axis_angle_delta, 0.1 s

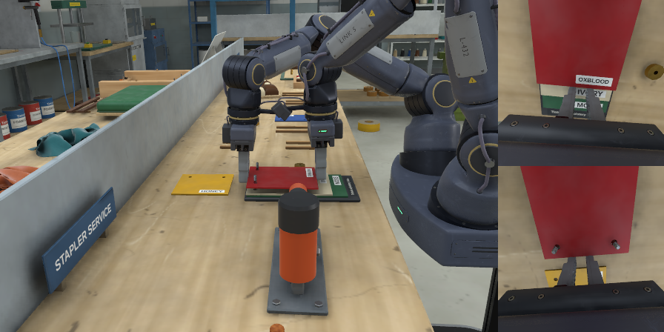R 529 96 30, 3 1 -100, -4 100 0, 15. L 362 92 38, -4 1 -100, 4 -100 -1, 16. Base. Camera 415 1030 388, 10 -94 -34, -99 -10 -2

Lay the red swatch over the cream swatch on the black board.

right position: -0.8 0.1 -0.3; rotation: -0.13 0.93 0.36 1.4; gripper: 1.5
left position: 0.9 0.1 0.0; rotation: -0.07 -0.98 0.21 1.9; gripper: 1.6
base: 0.0 0.0 0.0
